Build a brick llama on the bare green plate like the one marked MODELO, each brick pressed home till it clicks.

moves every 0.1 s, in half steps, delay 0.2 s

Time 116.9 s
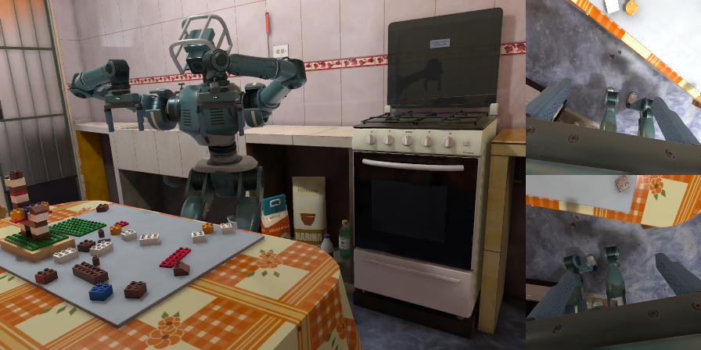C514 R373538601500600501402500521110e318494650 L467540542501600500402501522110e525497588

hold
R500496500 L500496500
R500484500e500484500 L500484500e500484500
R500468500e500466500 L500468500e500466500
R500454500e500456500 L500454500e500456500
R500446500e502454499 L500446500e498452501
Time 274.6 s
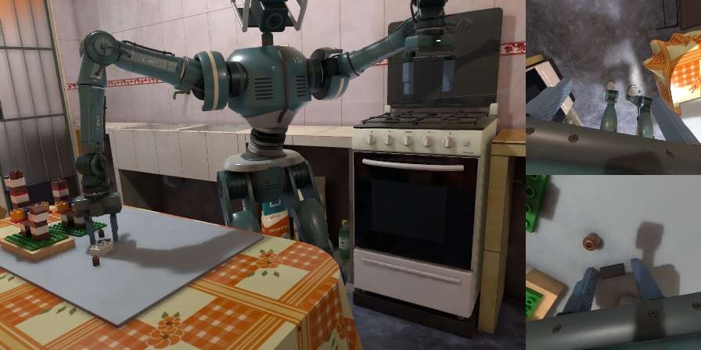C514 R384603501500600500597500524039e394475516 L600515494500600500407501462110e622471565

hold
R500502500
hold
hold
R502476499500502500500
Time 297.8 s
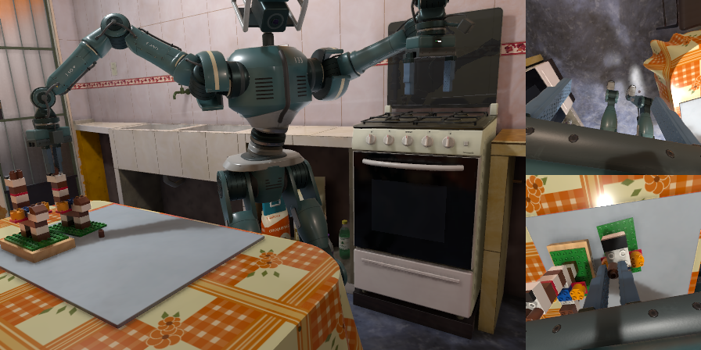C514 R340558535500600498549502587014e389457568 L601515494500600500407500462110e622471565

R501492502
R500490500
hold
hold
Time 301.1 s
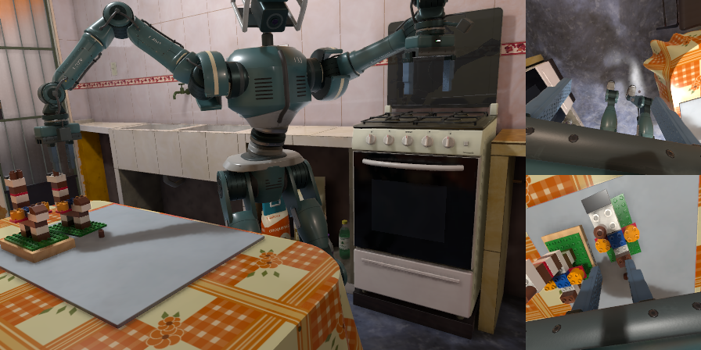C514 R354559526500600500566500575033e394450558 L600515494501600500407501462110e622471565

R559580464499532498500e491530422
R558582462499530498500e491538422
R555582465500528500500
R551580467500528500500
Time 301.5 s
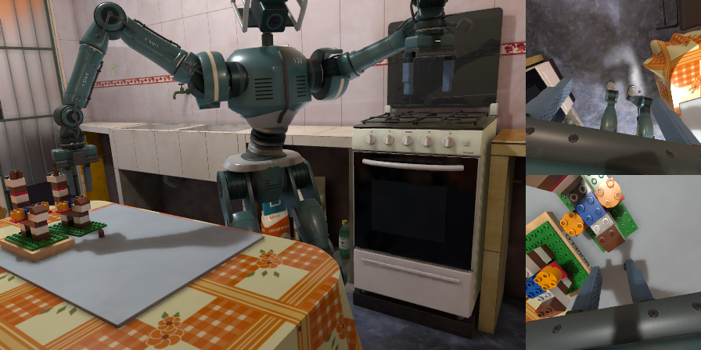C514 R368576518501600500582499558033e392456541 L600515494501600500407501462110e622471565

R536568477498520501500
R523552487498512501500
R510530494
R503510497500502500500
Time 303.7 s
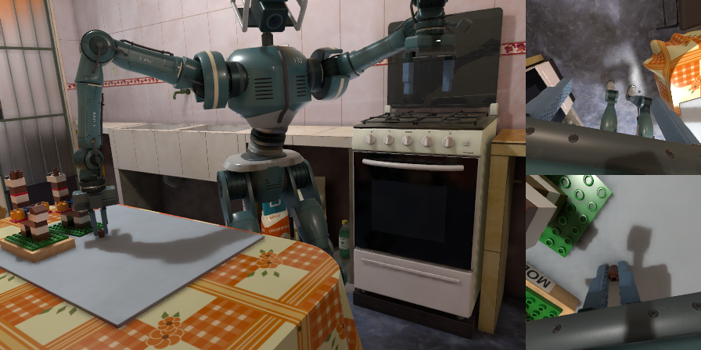C514 R377601512500600500591500542014e389473525 L600515494500600500407501462110e622471565

hold
R499472503500504500500
R493442505500508500500
R484416513500516500500
R475406523500526500500
R470408527500532500500
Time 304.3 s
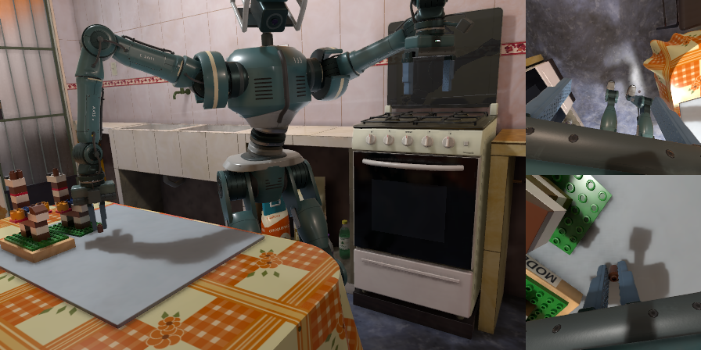C514 R376593513500600500593500538014e391463530 L600515494500600500407501462110e622471565

R467414530500536500500
R463418532500538500500
R462420534502538499500
R458426536502536499500
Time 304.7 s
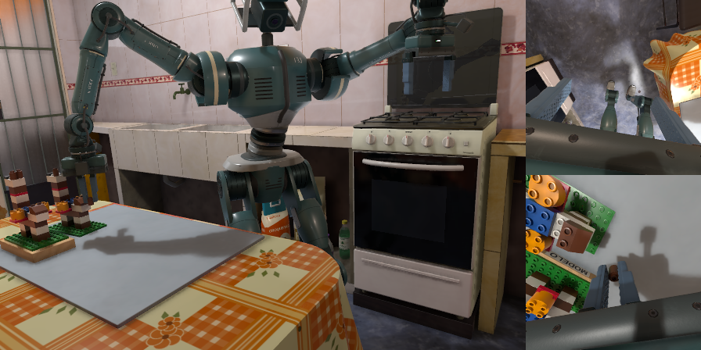C514 R370573519500600500599500514014e397450541 L600515494500600500407501462110e622471565

R456434537500536500500
R453442540500538500500
R449448544500538500500
R444462550500536500500
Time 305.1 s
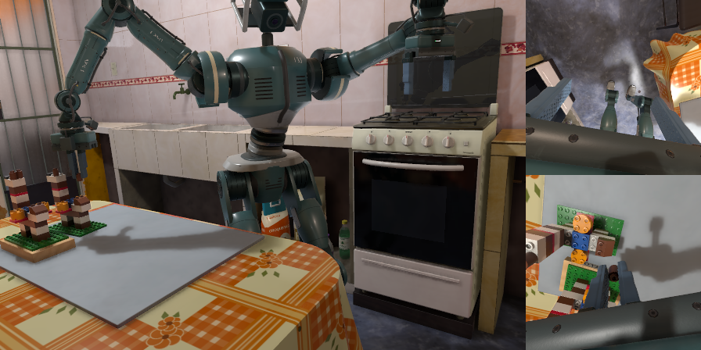C514 R361558526500600500599500486014e401443548 L600515494500600500407501462110e622471565

R441474551500536500500
R444496548502532499500e482518503
R453514540502524499500e476526499
R470528527500514500500e476526499
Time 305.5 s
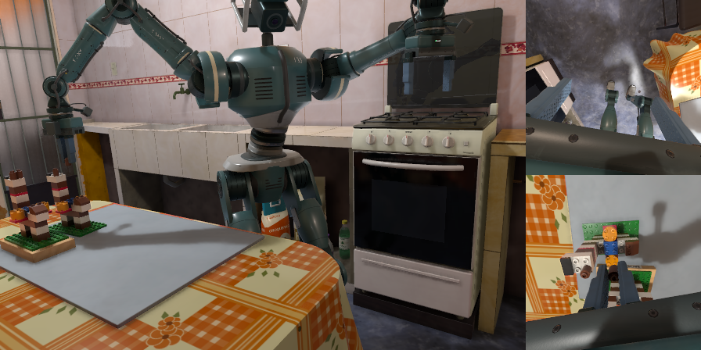C514 R349551537500600499592499460014e399444552 L600515494500600500407501462110e622471565

R485530512501506502500e480520499
R495522504501502502500e488512498
R498508501
hold
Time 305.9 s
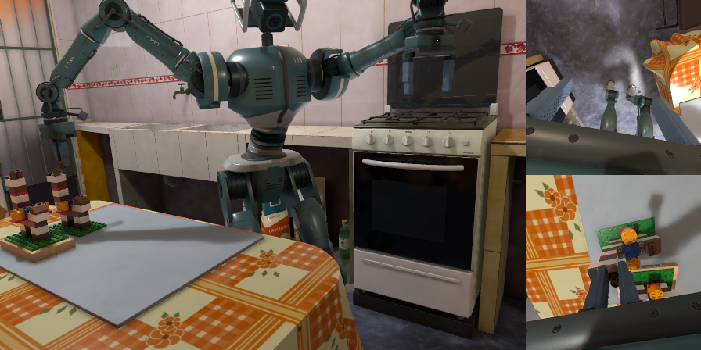C514 R343556541501600500588500452014e395448552 L600515494500600500407501462110e622471565

hold
R498500494
R494502490
R494506491
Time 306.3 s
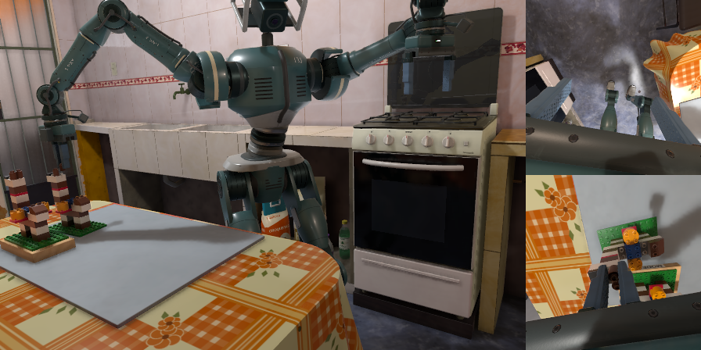C514 R343557541500600500588500452014e395448552 L600515494500600500407501462110e622471565

R498508494
R499508498
R500510500498500501500
R500510500
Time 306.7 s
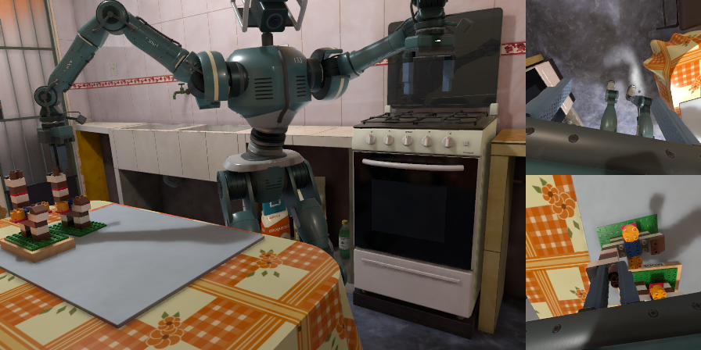C514 R342558540500600500588500452014e394450551 L600515494500600500407501462110e622471565

R500512500
R500512500
R502512499
R502512499
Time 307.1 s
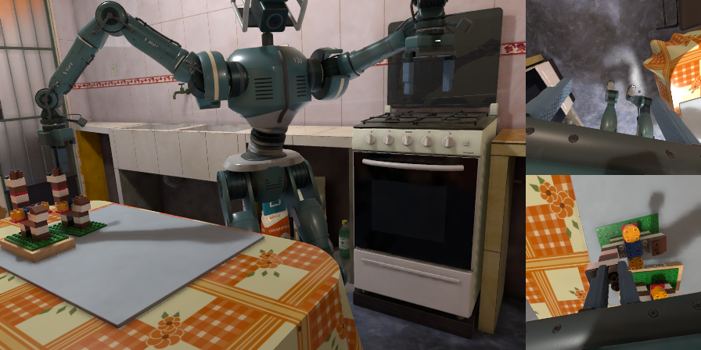C514 R342559540500600499588500452014e393451551 L601515494500600500407501462110e622471565

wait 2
R502506499
R502502499502500499510
R502500499502500499508
R500498500500500500500
hold
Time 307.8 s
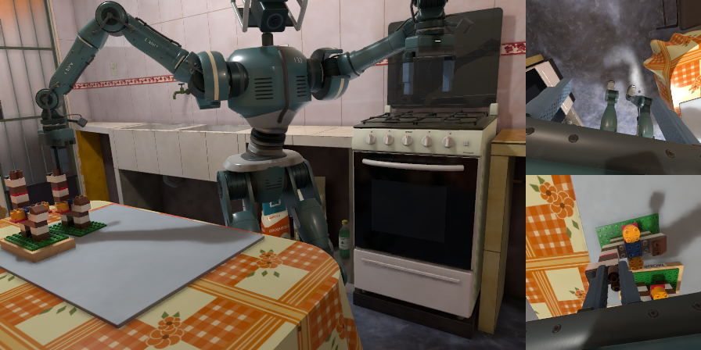C514 R342560540500600500588500452024e394450551 L600515494501600500407501462110e622471565

hold
hold
R500474500
R507448502500500500540
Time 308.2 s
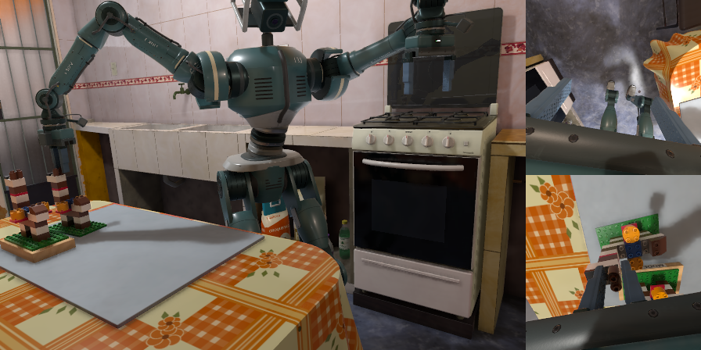C514 R342560540500600500588500452022e394450551 L600515494500600500407501462110e622471565

R528438506500500500540
R551444510500500500540
R556462510500500500540
R553480509500500500540e545466472
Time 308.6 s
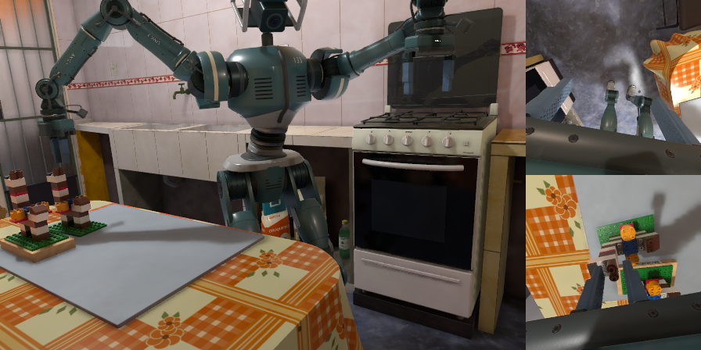C514 R346549541500600500587500452036e402441553 L600515494501600500407501462110e622471565

R553492509501500497500e549478412
R555492508e557496366
R557490508e560518352
R559490509e560540352
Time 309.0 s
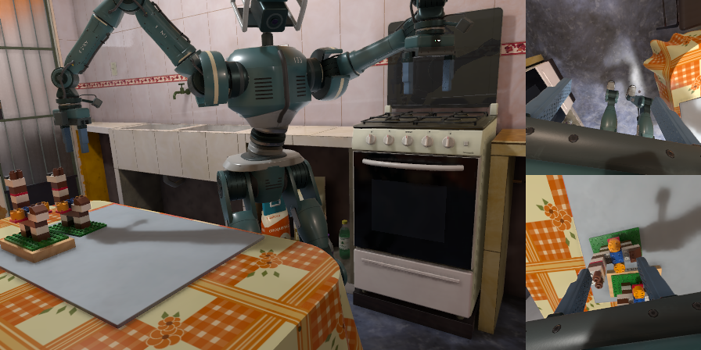C514 R358545543500600500587500451072e413437538 L600515494501600500407501462110e622471565

R556490510e552558365
R551490510e543568386
R539492506e530562417
R519496503e514536460
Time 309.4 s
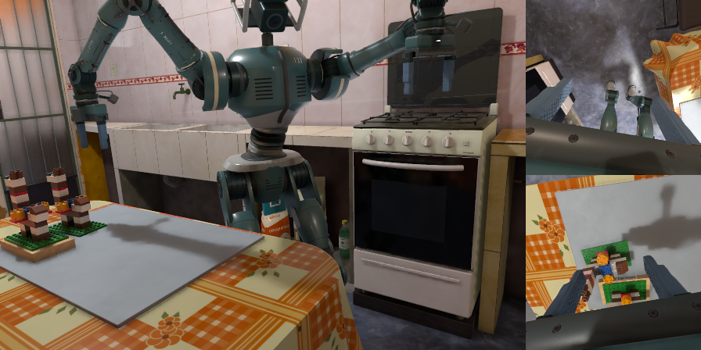C514 R370542545499600500587501451080e425447509 L600515494501600500407501462110e622471565

Re503510490
hold
R500500500
hold
